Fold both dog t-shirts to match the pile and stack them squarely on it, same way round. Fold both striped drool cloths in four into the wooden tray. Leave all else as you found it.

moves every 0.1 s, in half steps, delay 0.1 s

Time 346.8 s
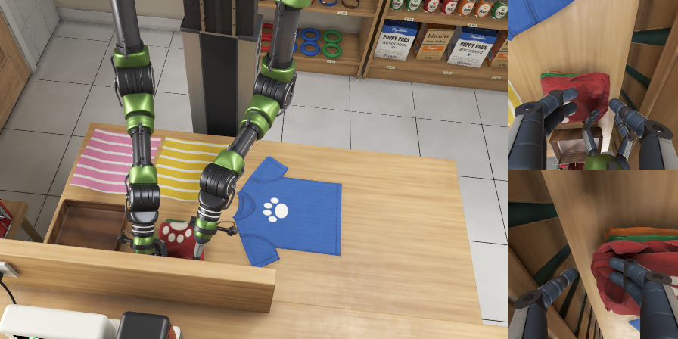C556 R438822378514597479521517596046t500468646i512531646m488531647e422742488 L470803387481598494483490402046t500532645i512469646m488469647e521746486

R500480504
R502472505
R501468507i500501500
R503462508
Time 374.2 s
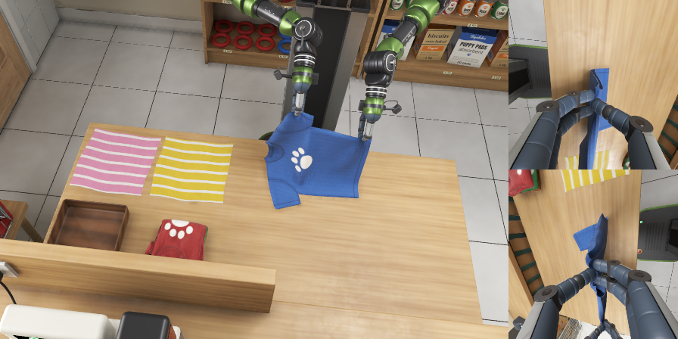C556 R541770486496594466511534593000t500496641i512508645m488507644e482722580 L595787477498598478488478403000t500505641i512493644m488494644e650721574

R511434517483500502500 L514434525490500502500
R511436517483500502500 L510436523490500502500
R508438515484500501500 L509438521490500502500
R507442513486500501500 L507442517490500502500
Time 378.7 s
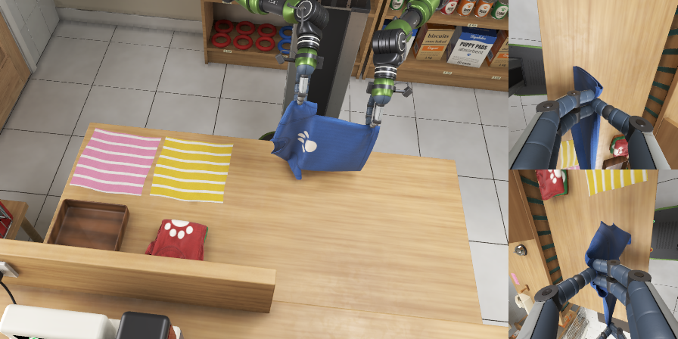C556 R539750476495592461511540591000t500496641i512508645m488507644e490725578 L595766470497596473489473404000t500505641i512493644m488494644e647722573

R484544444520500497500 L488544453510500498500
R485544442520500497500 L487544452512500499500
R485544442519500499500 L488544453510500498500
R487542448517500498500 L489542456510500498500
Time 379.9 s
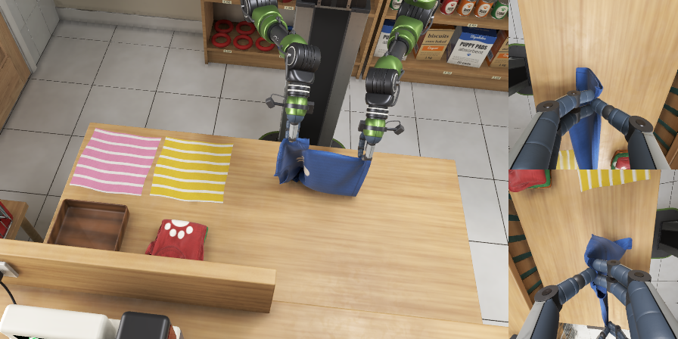C556 R534766456498599484512516598000t500496641i512508645m488507644e509731562 L590782453498599486488486402000t500505641i512493644m488494644e632730556

hold
hold
hold
hold
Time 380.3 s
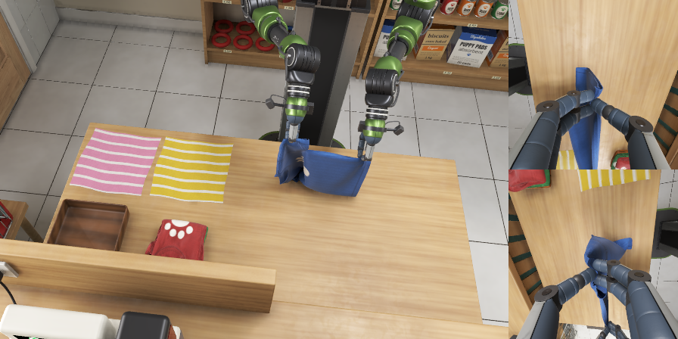C556 R534766456498599484512516598000t500496641i512508645m488507644e509731562 L590783453498599486488486402000t500505641i512493644m488494644e632730556

hold
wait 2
R500494500 L500496500
R500490500 L500490500
R499482497 L500482496
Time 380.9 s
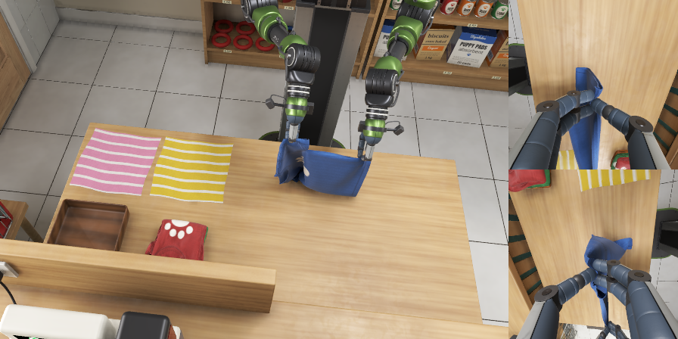C556 R534766456498599484512516598000t500496641i512508645m488507644e509731562 L590782453498599486488486402000t500505641i512493644m488494644e632730556

R497476496 L499474493
R497470494499500502500 L498466490497500501500
R497464492497500501500 L498460487
R498458490 L498454487
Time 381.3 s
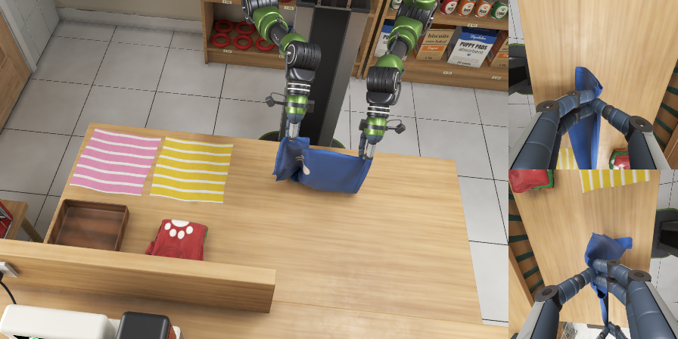C556 R534763455498599484511516598000t500496641i512508645m488507644e510732561 L590779452498599486488485402000t500505641i512493644m488494644e631730555

R498456490497500501500 L499452486497500501500
R497456489497500501500 L498452487
R497456489497500501500 L499454486
R498460490 L499458488498500499500
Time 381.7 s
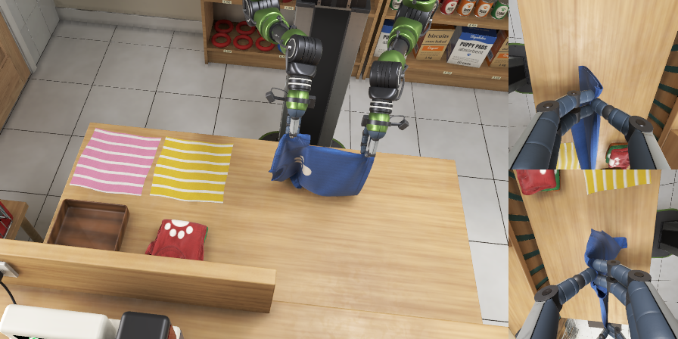C556 R533756453498598483511518598000t500496641i512508645m488507644e511732558 L590772449498599484488484402000t500505641i512493644m488494644e630731553

R497464492497500501500 L499462488
R498472495 L499470493497500501500
R499478497 L498478495
L498486499
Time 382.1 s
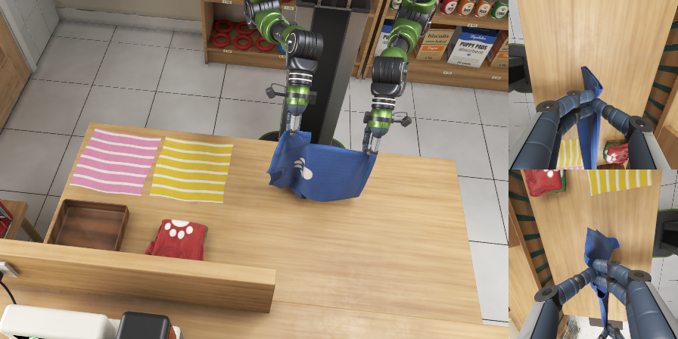C556 R533751451498598481511519598000t500496641i512508645m488507644e512732555 L590766447498599483488483402000t500505641i512493644m488494644e629731550

L500492500498500499500
hold
hold
hold
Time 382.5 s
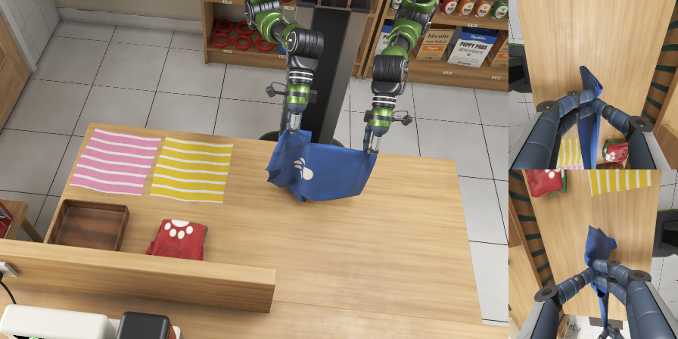C556 R533750451498598481511519598000t500496641i512508645m488507644e512732554 L590765447498598483488483402000t500505641i512493644m488494644e629731550

hold
hold
hold
hold
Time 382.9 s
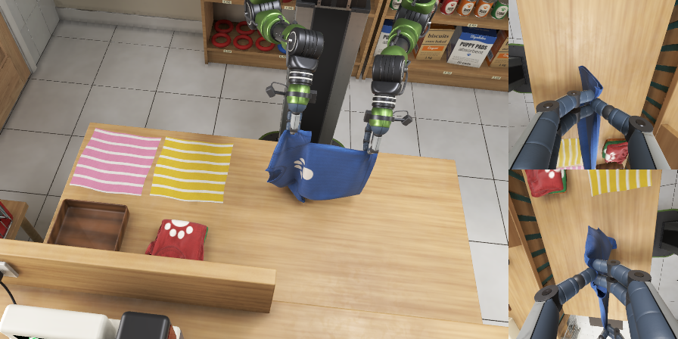C556 R533750451498598481511519598000t500496641i512508645m488507644e512732554 L590765447498598483488482402000t500505641i512493644m488494644e629731550

hold
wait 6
R502498501 L502498501
R503500499 L504496500
R508500497 L509494496
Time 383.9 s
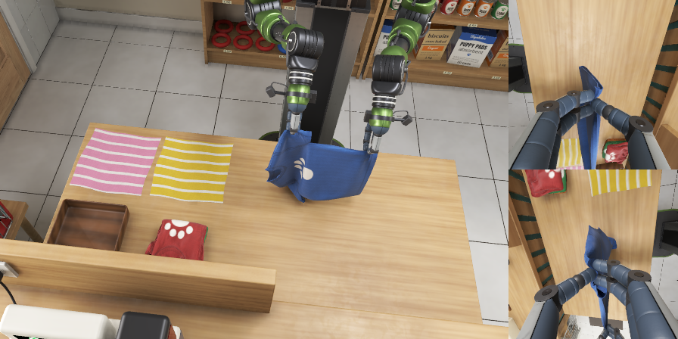C556 R533750451498598481511519598000t500496641i512508645m488507644e512732554 L590765447498598483488482402000t500505641i512493644m488494644e629731550

R512500495 L514490494
R517500493 L519488490
R521500491 L524484488
R523502490 L525482486
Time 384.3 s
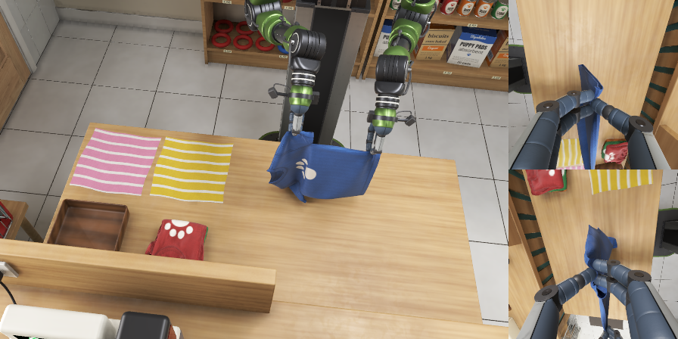C556 R535750450498598481511519598000t500496641i512508645m488507644e512732553 L592764445498598483488482402000t500505641i512493644m488494644e628731550

R524502488 L528482485
R524502488 L529482484
R527502487 L531482485
R524502488 L531482485
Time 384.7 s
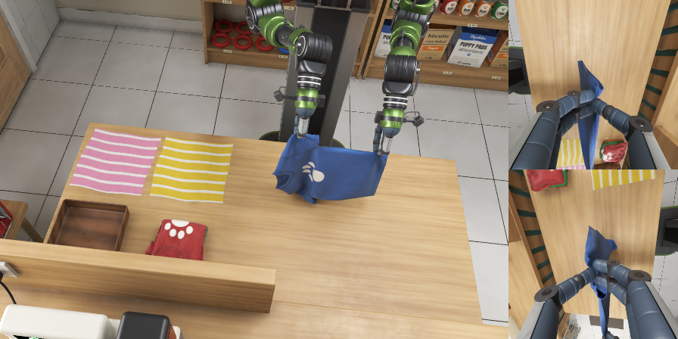C556 R539751448498598481511519598000t500496641i512508645m488507644e513732550 L596761443498598482488482402000t500505641i512493644m488494644e627731549

R524502488 L528482485
R521500491 L525484486
R520500492 L520484488
R514500494 L515488492
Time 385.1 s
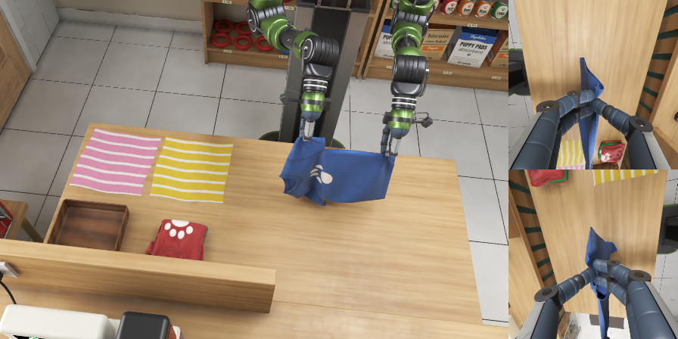C556 R542751445497598481511519598000t500496641i512508645m488507644e515732547 L600759440498598483488482402000t500505641i512493644m488494644e626732547

L509492496
R505500498 L505494498
L504496502500498500500
hold
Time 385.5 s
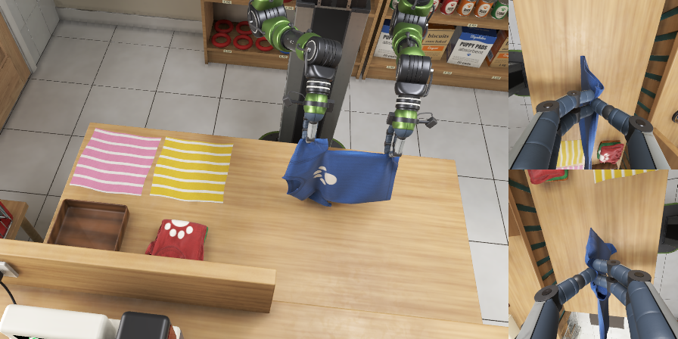C556 R544751445498598481511519598000t500496641i512508645m488507644e515732546 L602758439498598483488482402000t500505641i512493644m488494644e625732546

L501498503
hold
hold
hold
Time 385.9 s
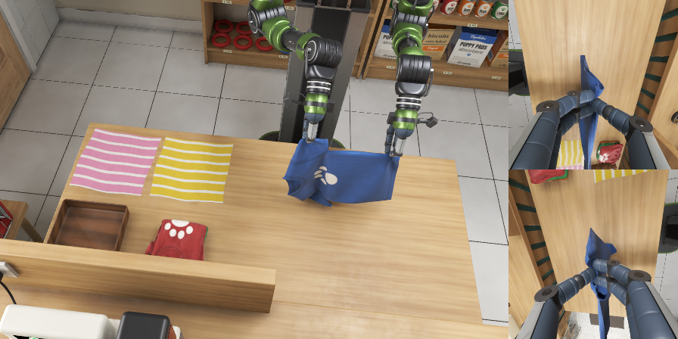C556 R544751444498598481511519598000t500496641i512508645m488507644e515732546 L602757439498598483489483402000t500505641i512493644m488494644e625732546

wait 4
R500500500 L501502498500498500500
R500504496 L503506495502496501500
R503510490503500499500 L504512488503492499500
R504516484 L504518484504488500500
R505522478505500498500 L504522480504486500500
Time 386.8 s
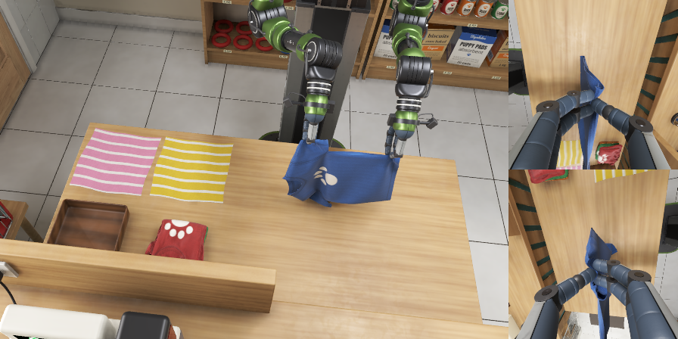C556 R544752444498598481511519598000t500496641i512508645m488507644e516732545 L603758438498599483491483402000t500505641i512493644m488494644e625732545

R506524476505500498500 L505526478504486500500
R506524476505500498500 L505530478504486500500
R506524476504500500500 L505532478505488498500
R505528473504500500500 L504534475505490498500
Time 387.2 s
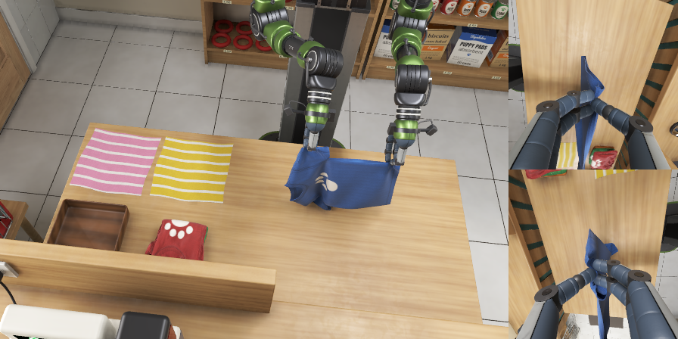C556 R545756440498599484512516598000t500496641i512508645m488507644e517732542 L603762435499599486498486401000t500505641i512493644m488494644e624732541

R506532471504500500500 L504540475504490500500
R506536467505500498500 L504544471504490500500
R506538467505500498500 L505548469504490500500
R507538465505500498500 L504550466504492500500
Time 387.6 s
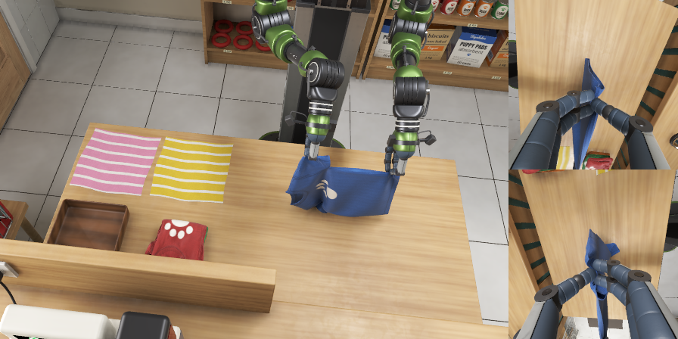C556 R546761436498599487512513598000t500496641i512508645m488507644e518731538 L604768431500599489504489401000t500505641i512493644m488494644e623732537

R507540465505500498500 L504552466504492500500
R505538464505500498500 L503552468504492500500
R504538466505500498500 L504550471
R505536469504500500500 L503548472504494500500
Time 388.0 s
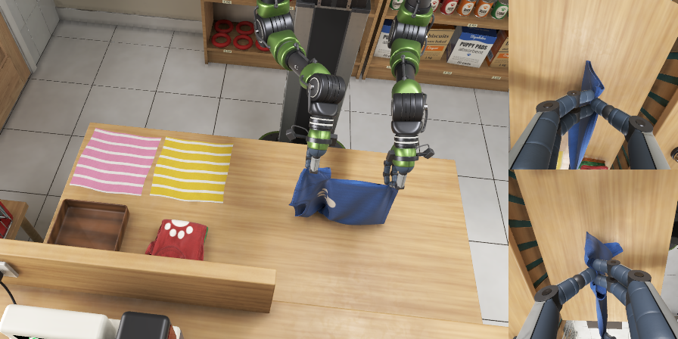C556 R547767430499600491512509599000t500496641i512508645m488507644e520730532 L605776425501600492508492401000t500505641i512493644m488494644e621732531

R506534471504500500500 L505544473503494499500
R504528475 L503538477503494499500
R504524480503500499500 L503534481502496501500
R501518485 L500524487
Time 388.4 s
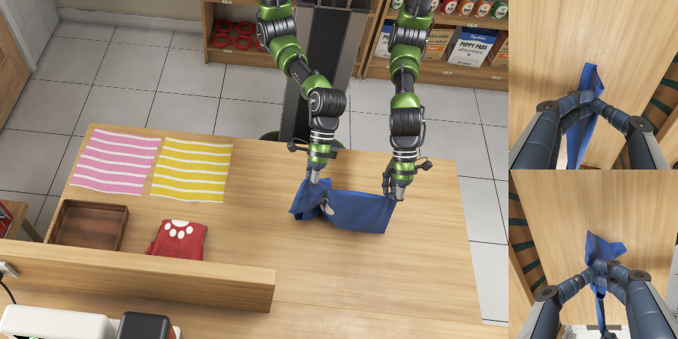C556 R548772425499600493512507599000t500496641i512508645m488507644e522729527 L605784421501600494511494401000t500505641i512493644m488494644e621731527

R500512491 L500518491502498501500
R500506496
hold
hold
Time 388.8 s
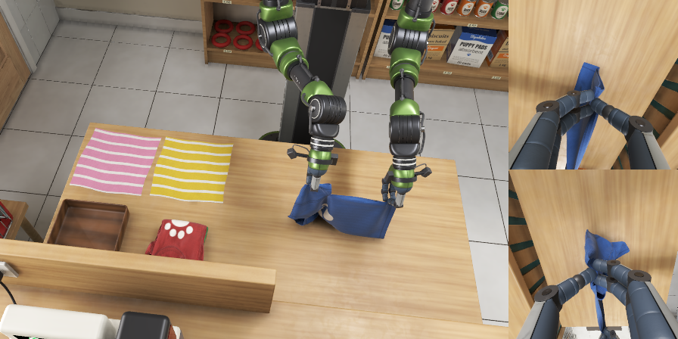C556 R549775423499600494512506599000t500496641i512508645m488507644e522728525 L606787419501600495513495401000t500505641i512493644m488494644e620731524

hold
hold
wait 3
R499498502502500501500
B502502500
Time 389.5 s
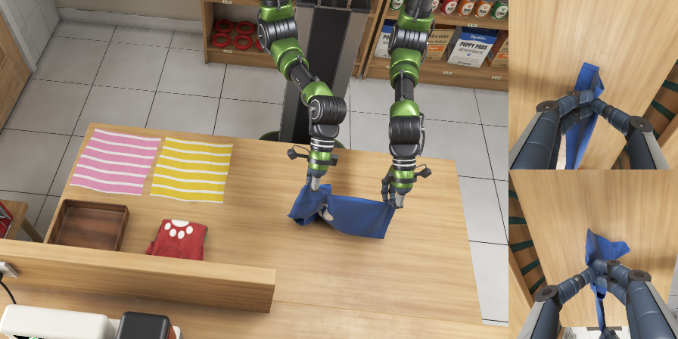C556 R549775422499600494512506599000t500496641i512508645m488507644e522728525 L606788418501600495513495401000t500505641i512493644m488494644e620731524

B508511500
B517524500
R505500498500500500500 B525536500
R513502493 L513506493 B530543500
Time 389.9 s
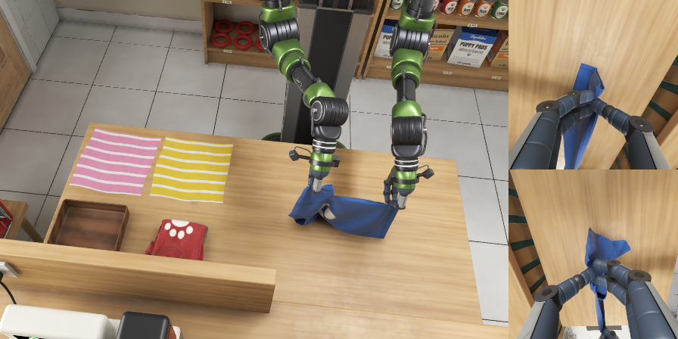C556 R551775420500600495512505599000t500496641i512508645m488507644e526728521 L608787416501600495513494401000t500505641i512493644m488494644e624731520

B531544500
B528540500
B520529500
B510514500
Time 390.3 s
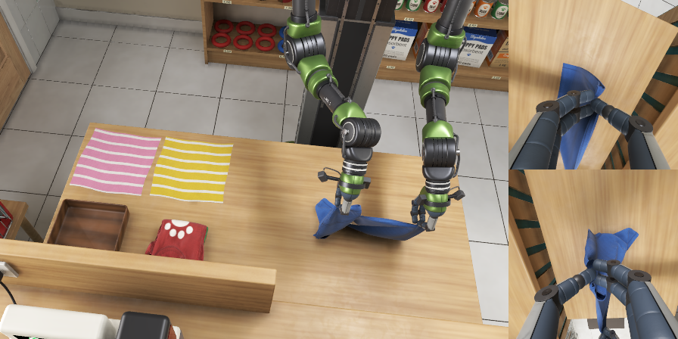C556 R569776404499600495512505599000t500496641i512508645m488507644e542728507 L626789400500600495513495401000t500505641i512493644m488494644e640731506

hold
hold
hold
hold
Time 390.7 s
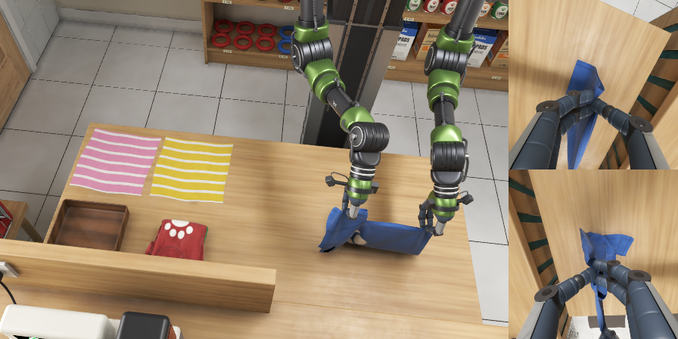C556 R571775403499600495512505599000t500496641i512508645m488507644e545728505 L628787399501600495513495401000t500505641i512493644m488494644e643731504

hold
hold
hold
hold
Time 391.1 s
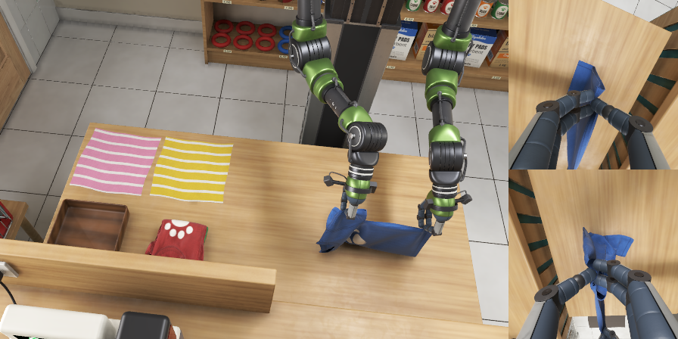C556 R571775402499600495512505599000t500496641i512508645m488507644e545728504 L628788398501600495513495401000t500505641i512493644m488494644e643731503

hold
hold
hold
hold
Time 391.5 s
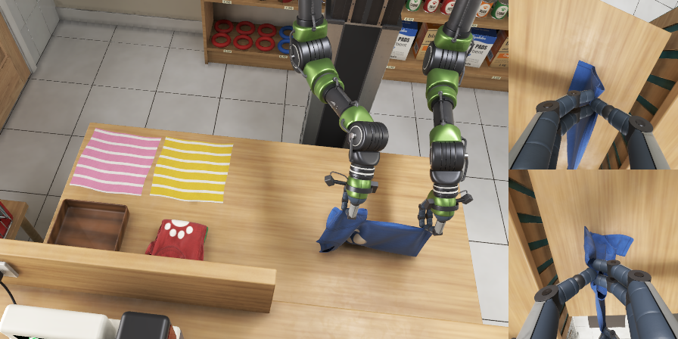C556 R571775403499600495512505599000t500496641i512508645m488507644e545728504 L628787398501600495513495401000t500505641i512493644m488494644e643731504

hold
hold
hold
hold
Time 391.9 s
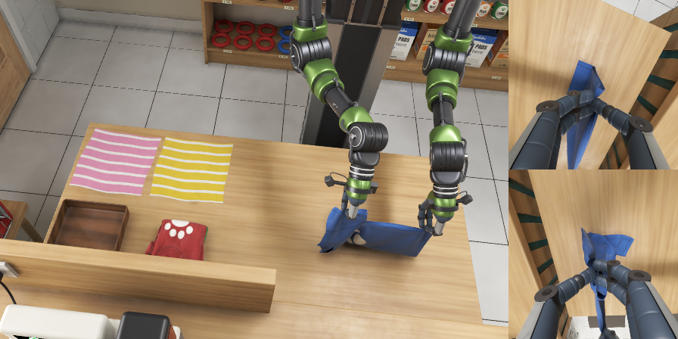C556 R571775402499600495512505599000t500496641i512508645m488507644e545728504 L629788398501600495513495401000t500505641i512493644m488494644e643731503

hold
hold
hold
hold
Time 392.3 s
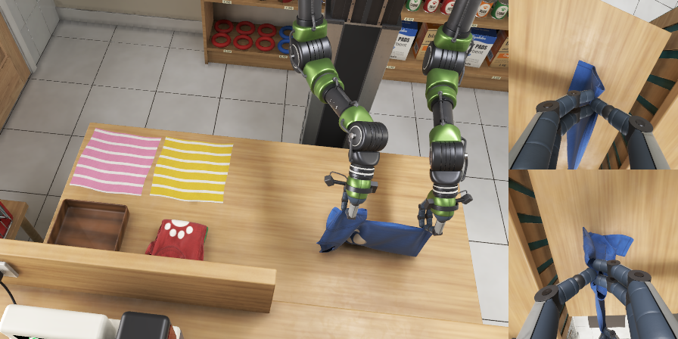C556 R571775402499600495512505599000t500496641i512508645m488507644e545728504 L628788398501600495513495401000t500505641i512493644m488494644e643731504

hold
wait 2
R500498504 L500498504
R498498508 L498498508 B502500500
R498498512 L498498512 B504501500
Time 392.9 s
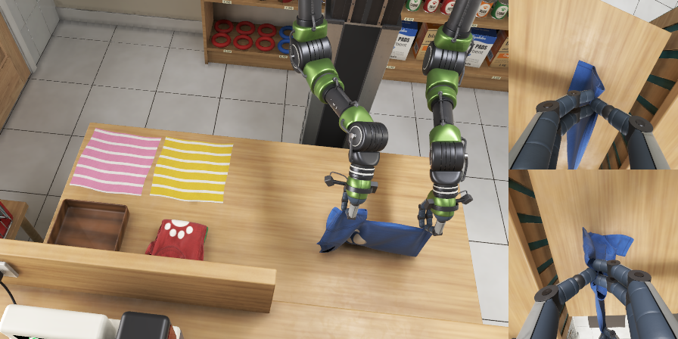C556 R571775402499600495512505599000t500496641i512508645m488507644e545728504 L628788398501600495513495401000t500505641i512493644m488494644e643731504

R495498518 L496498516 B507502500
R495500522 L496500520 B508503500
R495500527 L495500527 B510504500
R495500531 L494500533 B512504500
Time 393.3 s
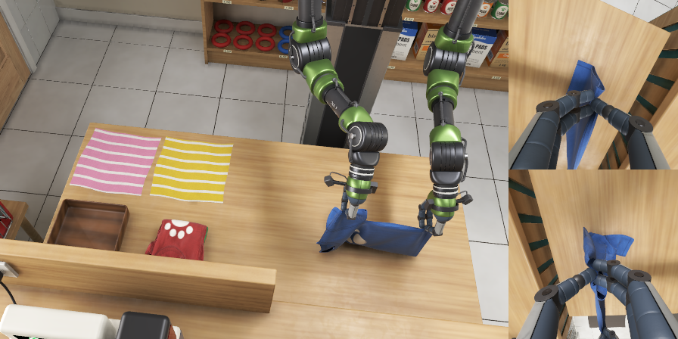C556 R571775402499600495512505599000t500496641i512508645m488507644e545729504 L628788398501600495513495401000t500505641i512493644m488494644e643731503

R494498537 L493498539 B514505500
R492500541 L492498541 B515505500
R491498543 L491498543 B515505500
R490498545 L491498543 B515505500
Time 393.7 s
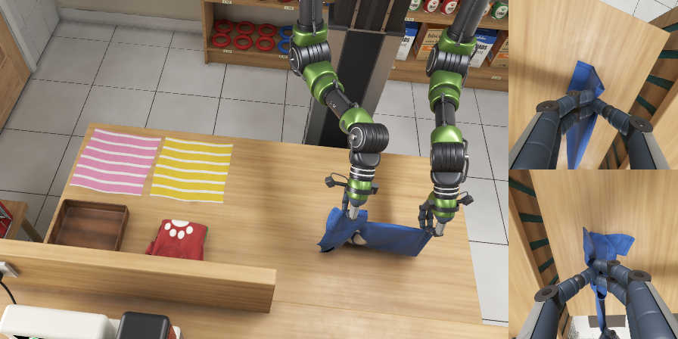C556 R572775401499600495512505599000t500496641i512508645m488507644e545730503 L629788397501600495513495401000t500505641i512493644m488494644e646732502

R489498546 L490498545 B516505500
R491498547 L491498547 B516506500
R492498545 L492500545 B515505500
R491500543 L491500543 B514505500
